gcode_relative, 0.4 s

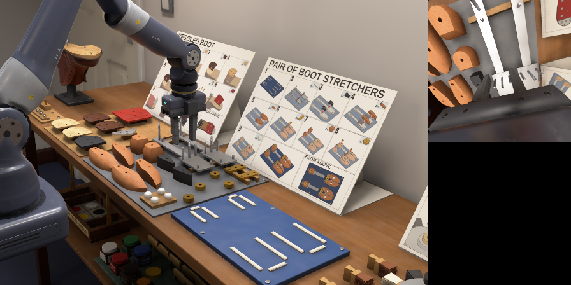R 546 23 65, 0 0 -100, 100 -6 0, 42. Base. Camera -248 -1079 577, 59 72 -36, 78 -63 2

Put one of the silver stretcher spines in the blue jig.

G91 G1 X-0.5 Y-0.2 Z-32.4
